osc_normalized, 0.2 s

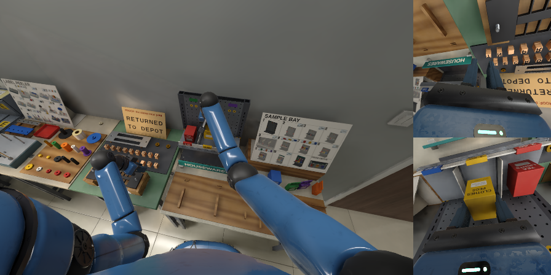R 669 33 303, 24 -3 -97, 13 99 0, 54. L 451 359 216, 35 -23 -91, 53 85 -1, 24. Base. Camera 106 6 925, 62 5 -78, 8 -100 0

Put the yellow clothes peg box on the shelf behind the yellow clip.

[0.011, 0.002, -0.006, 0.000, 0.000, 0.000, 0.06, 0.000, 0.000, 0.000, 0.000, 0.000, 0.000, 0.49, 0.000, 0.000, 0.000]
